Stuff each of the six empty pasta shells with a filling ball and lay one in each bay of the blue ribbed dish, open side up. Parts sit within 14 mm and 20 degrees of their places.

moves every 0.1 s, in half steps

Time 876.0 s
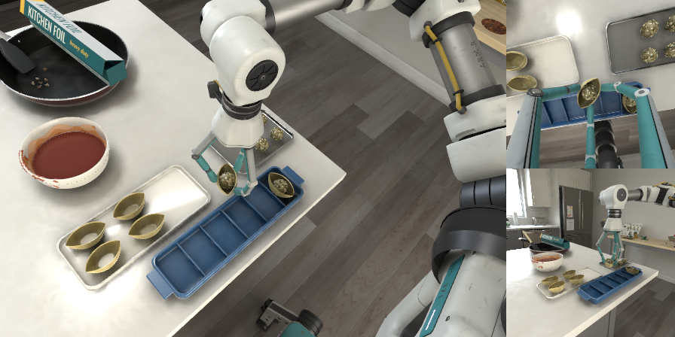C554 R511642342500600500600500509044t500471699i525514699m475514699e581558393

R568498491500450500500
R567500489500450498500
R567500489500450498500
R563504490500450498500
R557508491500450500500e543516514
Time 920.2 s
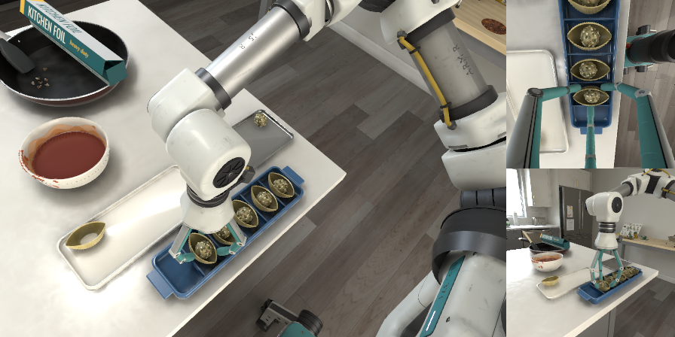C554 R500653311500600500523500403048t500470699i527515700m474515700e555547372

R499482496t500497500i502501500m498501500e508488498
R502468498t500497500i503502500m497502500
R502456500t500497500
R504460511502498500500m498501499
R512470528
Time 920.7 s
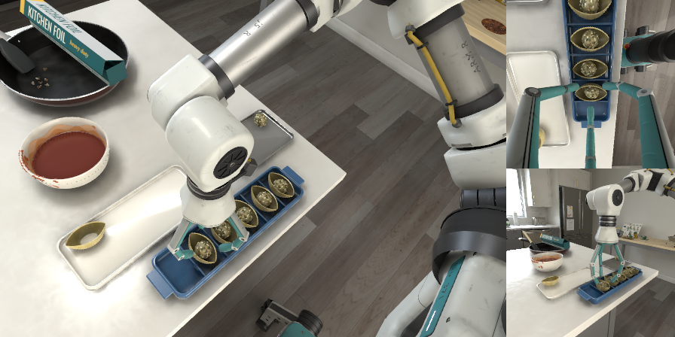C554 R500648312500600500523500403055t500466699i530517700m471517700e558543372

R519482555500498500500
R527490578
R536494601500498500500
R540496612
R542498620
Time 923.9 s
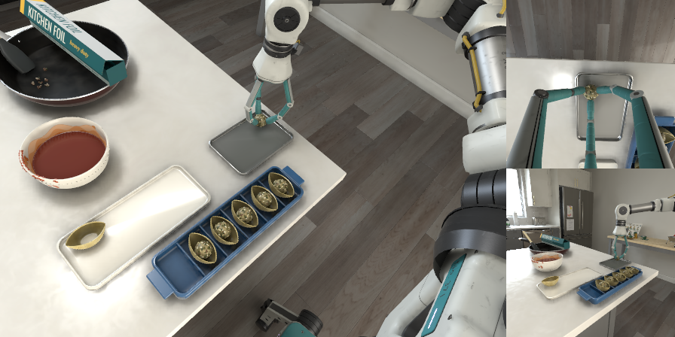C554 R528654398500600500528500404024t500481699i516510699m485508698e616567401

Rt500505499i494495498
Rm504498499
R499498496
R499494496i495494499
R499482496500496500500
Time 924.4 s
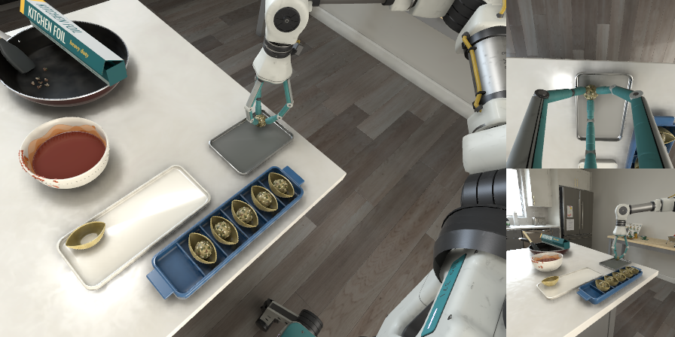C554 R528654398500600500528500404022t500482699i516510699m486508698e616567401

R500464498500492500500t500503499i496495499m503499499
R494450491500482500500t500502500i497497499m501500500
R484442481500472500500t500502500i496499499m501499500
R466446462500464500500t500502500m502499500e468472492
R449456445500460500500t500499501i501502501m499501501
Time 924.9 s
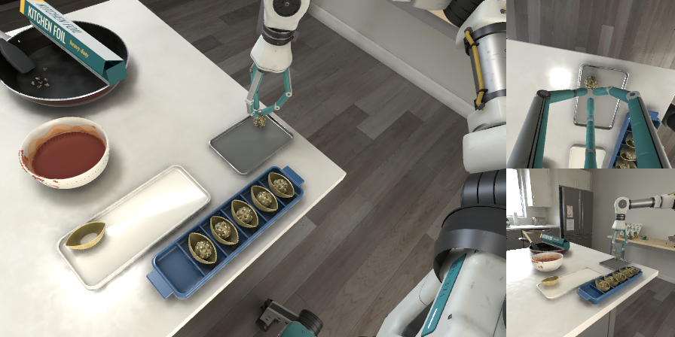C554 R525645394500600500543500410012t500486698i510506698m489506698e614564400

R456472451t500499501i500500501m500500501
R472484469500484500500t500497501i503502501m497501501
R491494487t500501500i499499500m501499500
R499498494500498500500t500501501i502501501m499500501
hold
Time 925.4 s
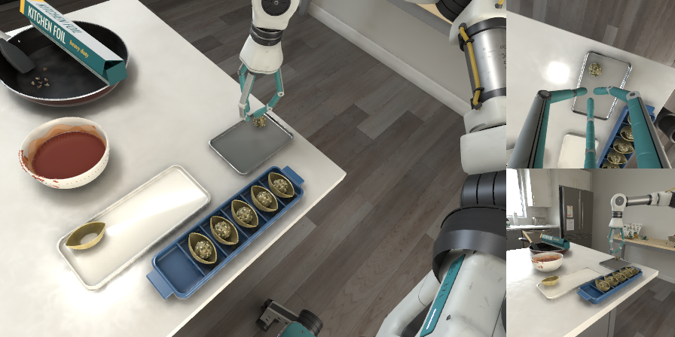C554 R520643390500600500552500415016t500485700i512507699m487507699e608561399

hold
R507502503500498500500t500496500i504502500m497502500
R512506510500496500500t500490500i508505500m492505500
R522514518500494500500t500486500i512507500m488507500
R527520525500492500500t500485500i514508500m486508500
R532522526502492500500
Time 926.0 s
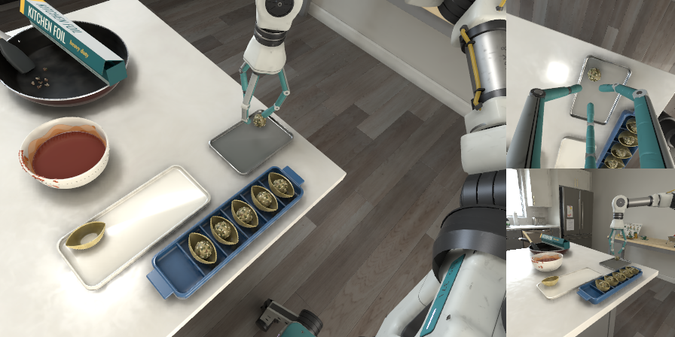C554 R523645392500600500555500416045t500471700i525514700m475514700e611563400

R532522526502492500500i505503500
R525518522500492500500m499501500
R518514517500494500500
R510506508500496500500
hold
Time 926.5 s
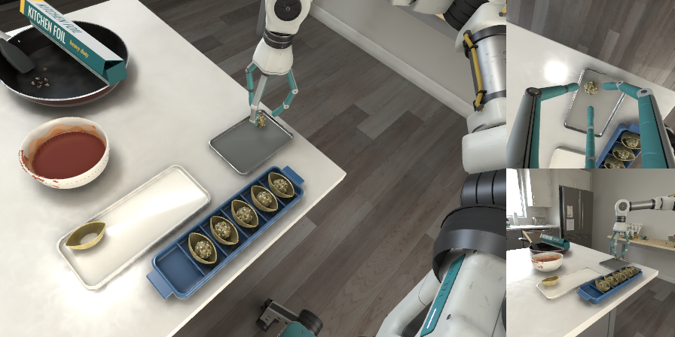C554 R528649397500600500559500419056t500466700i530517700m470517700e616566401

hold
hold
hold
R502516498t500507500i495497500m505497500
R502534498t500512500i490494500m510494500
R502542498t500513500i489494500m511494500
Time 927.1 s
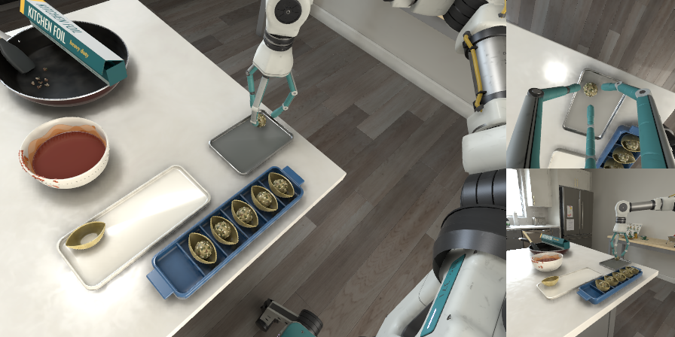C554 R528651397500600500559500419044t500473700i525514700m475514700e616567401

R500534498t500506500i491495500m505497500
R499520496t500504500m505497500
Rt500505499i496498499m505497499
Rt500509497i493495497m509495497
Rt500506498i495497498m505497498
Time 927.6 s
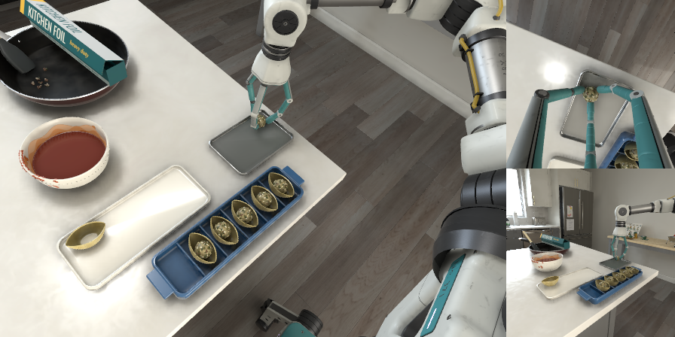C554 R528656397500600500559500419028t500480700i518511700m482510700e616569402

Ri495496498m505497498
hold
R502494498
R502488498m504497499
R500472498i496497499e506490497
R497456494e505482495
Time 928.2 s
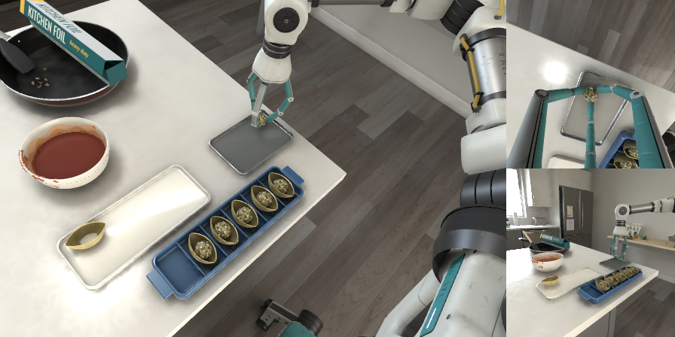C554 R528654397500600500559500419027t500481699i518510699m482510699e616569401

R489440486
R476436472502498500500
R456442453
R438456435
R421472418500498500500e418470487
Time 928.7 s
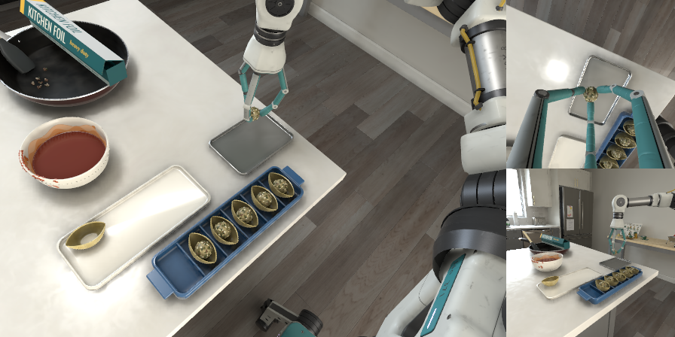C554 R520643390500600501560500420027t500481699i518510699m482510699e610563400

R410486405e401472483
R405494398
R403496397500498500500
R403498397
R403498397
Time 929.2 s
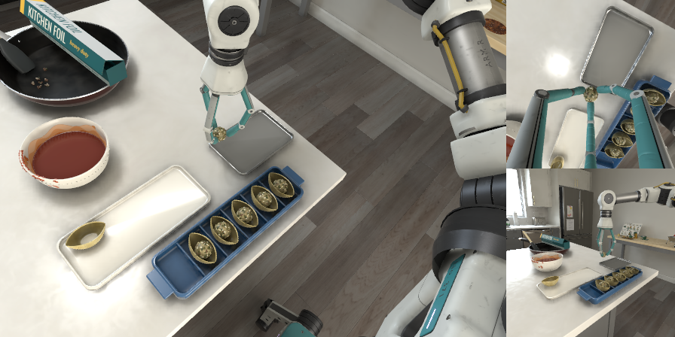C554 R501642370500600501561500420027t500481699i517510699m482510699e588557395

R403498397e390490456
R403498397498498502500e390492450
R403498397
R403498399
R403498399500498500500
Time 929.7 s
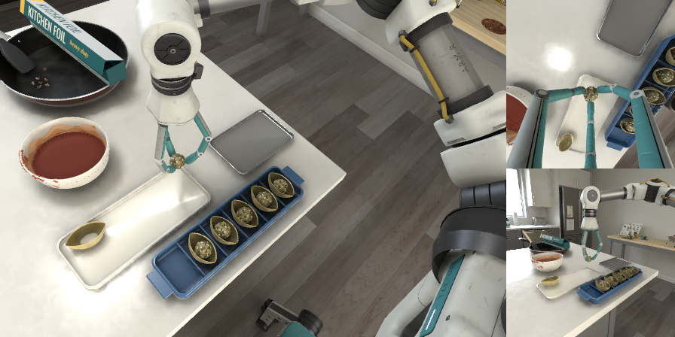C554 R481642350500600500561500421027t500481699i517510699m482510699e564555384

R403498397
R403498397
R403498397500498502500
R403498399
R405498398
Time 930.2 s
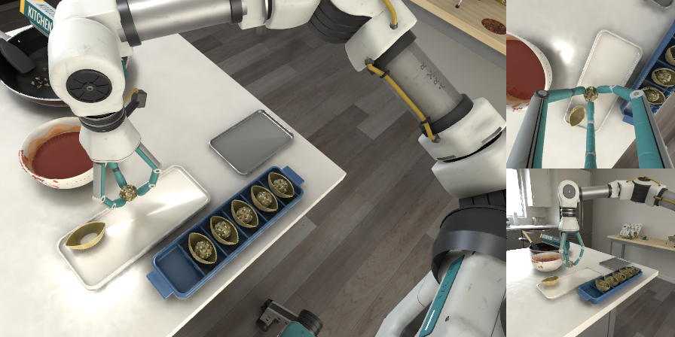C554 R460642330501600500562500422027t500481699i517510699m482510699e543558367

R410498405
R420500414500498502500
R438500433
R456498450
R474498468
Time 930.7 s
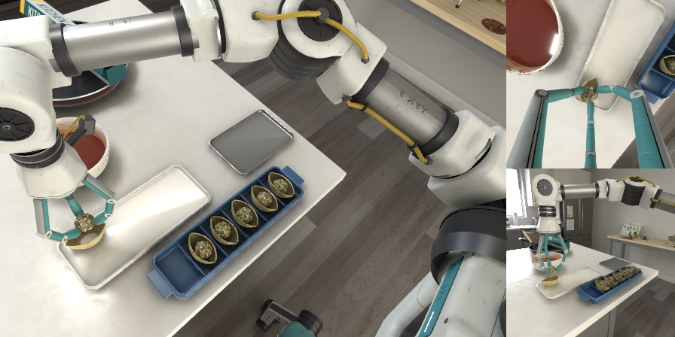C554 R446642315500600500563500422027t500481699i517510699m482510699e529563350

hold
hold
hold
hold
Rt500503499i495497498m505497498
hold
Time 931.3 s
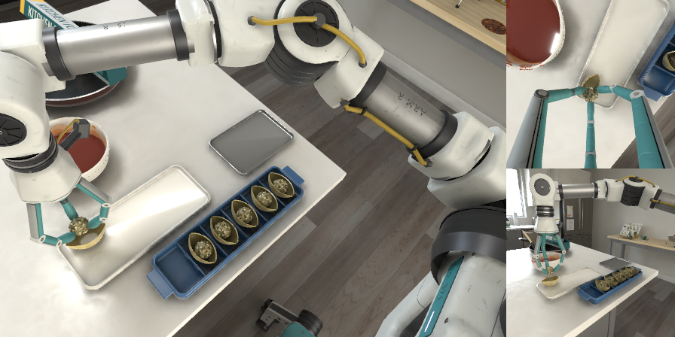C554 R445642314500600500563500422027t500481699i517510699m483510699e528564348

R502498500
hold
R502498500
R502498500
hold
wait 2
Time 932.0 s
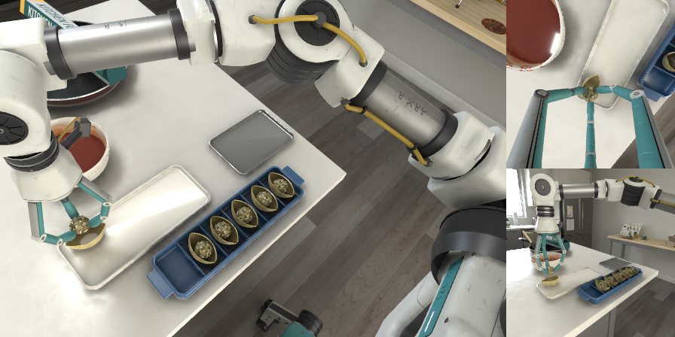C554 R445642314500600500563500422026t500481699i517510699m483510699e528564349

R502520500
R502540500
R502548500e494520503
R500538500
R502522498
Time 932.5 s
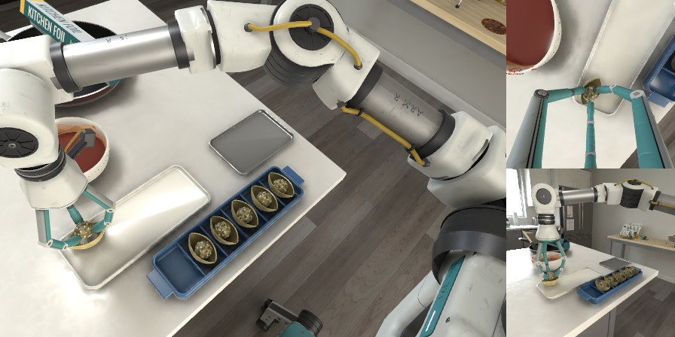C554 R445649315500600500563500422026t500481699i517510699m483510699e528566349

hold
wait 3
R500498498i497498499m503498499
Rt500501500i499499500m501499500
Rt500499500i501500500m499500500
Rt500498500i501501500m499501500
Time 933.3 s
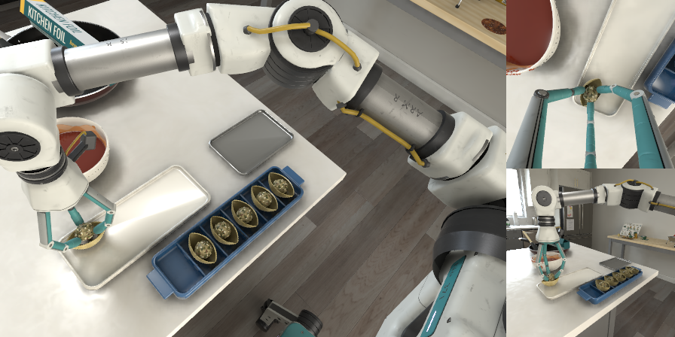C554 R445650315500600500563500422028t500480699i518510699m482510699e527567349

Rt500498500i502501500m498501500
Rt500498500i502501500m498501500
Rt500494500i505503500m495503500
Rt500489500i510505500m491506500
Rt500487500i511506500m489506500
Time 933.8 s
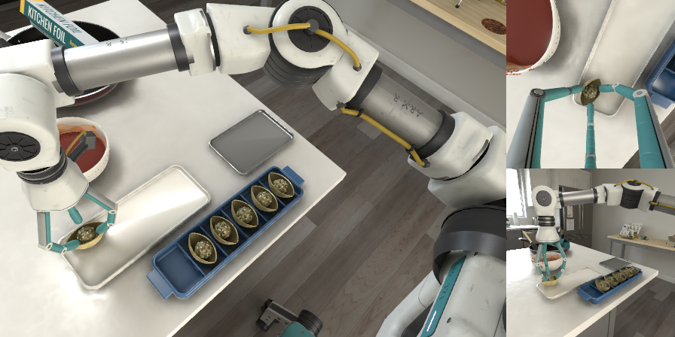C554 R445650315500600500563500422042t500473699i524514699m476514699e527567349

hold
Rt500495500m496502500
hold
hold
hold
R505512493500502500500t500505500i496498500m504498500
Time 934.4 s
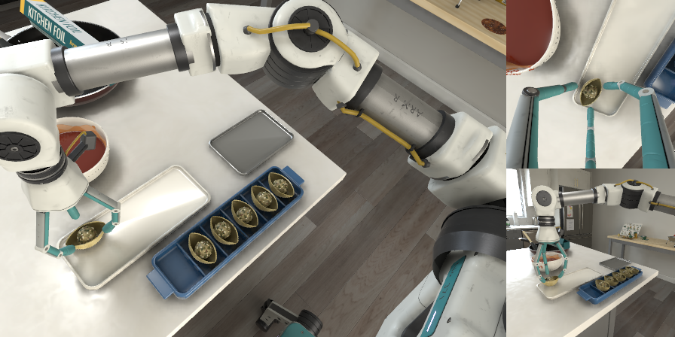C554 R445650315500600500563500422060t500463699i531518699m468518699e527567349

R506524489
R506524489t500505500i496498500m504498500
R502514491500502500500t500505500i496498500m504498500
Rt500505500i496498500m504498500
Rt500505500i496498500m504498500
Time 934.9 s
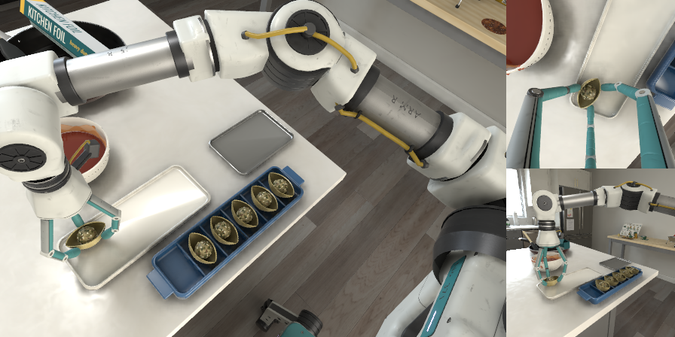C554 R446654313500600500562500421046t500471700i526515700m474515700e527568349

Rt500501500i499499500m501499500
Rt500505498i494496498m506496498
R502496498t500507498i492495498m508495498
R502488498500498500500
R502472498500492500500
R502458498500484500500
R507448495500474500500
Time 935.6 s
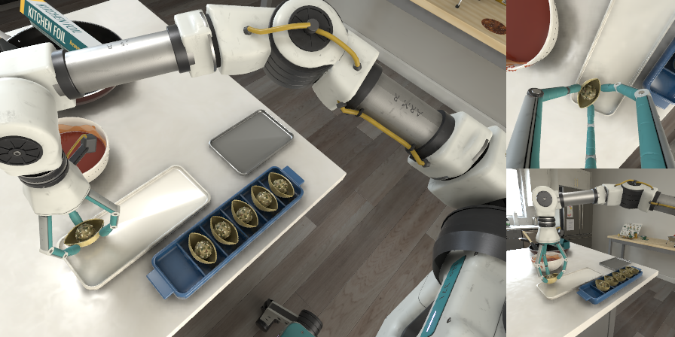C554 R446651313500600500565500424044t500472699i524515699m475515699e527567349

R515446493500462500500
R527452491500456500500
R539464488500452500500
R546476487500450500500
R554488485500450500500
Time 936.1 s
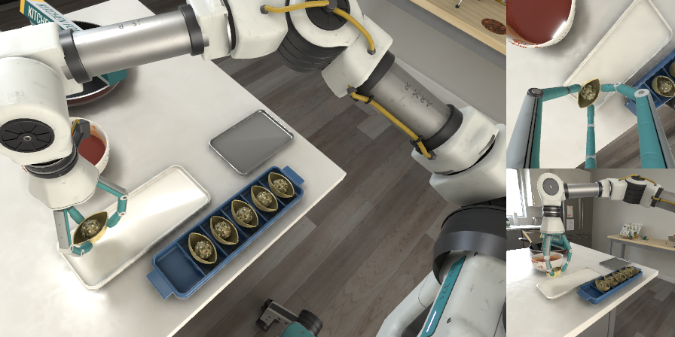C554 R452642312500600500586500449044t500472699i524515699m475515699e531561353

R558494483500450500500
R558498483500452498500
R558498483500452498500i494494499m506494499
R558498483500450498500
R558498485500450500500
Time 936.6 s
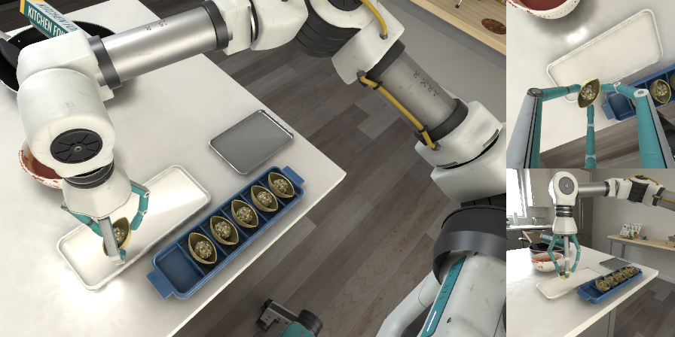C554 R464642309500600500598500482044t500471699i524514699m475514700e536559360

R560498484500450500500
R560498482500452500500
R560498482500452498500e523492522
R558498483500452498500e523492522
R558498483500450498500e521498522
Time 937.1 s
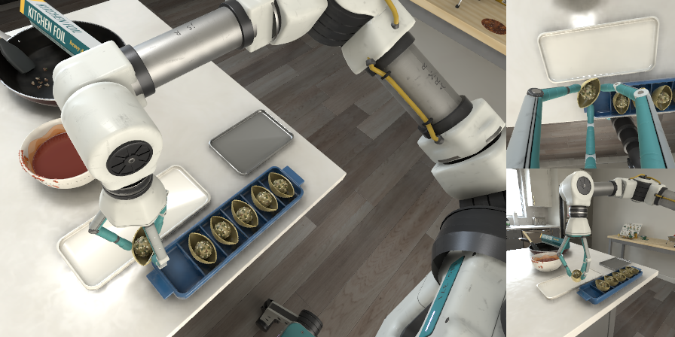C554 R476642306500600500599500517044t500471699i524514700m475514700e541558365

R558498485500450500500
R558502485500450500500
R554506485500450500500
R548508485500452498500
R538510486500456500500
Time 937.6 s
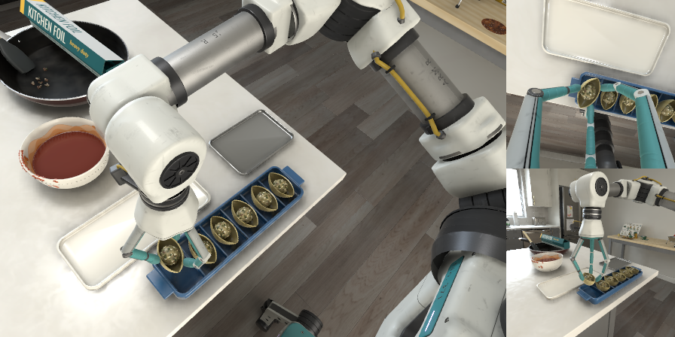C554 R486643304500600500588500547044t500471699i524514700m475514700e545558370

R529510490500462500500
R517508493500474500500
hold
hold
hold
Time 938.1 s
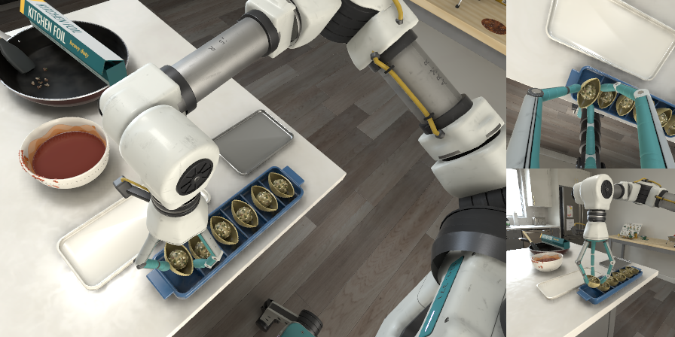C554 R490644303500600499578500562044t500471699i524514700m475514700e546560371

hold
R503516495502486500500
R505534493502474500500
R504544491502476500500
R501540494
R499528496
